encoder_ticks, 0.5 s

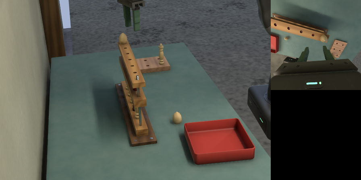R joints 6 31 64 0 85 148, 583 -119 264, 0 0 -100, 44 -90 0, 50. Torso joints 396. Base. Camera 620 1335 736, -2 -90 -44, -100 5 -6
2115,2399,2780,2049,3015,3729,50,396,0,0,2048

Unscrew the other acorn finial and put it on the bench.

2138,2458,2685,2049,3048,3950,50,396,0,0,2048
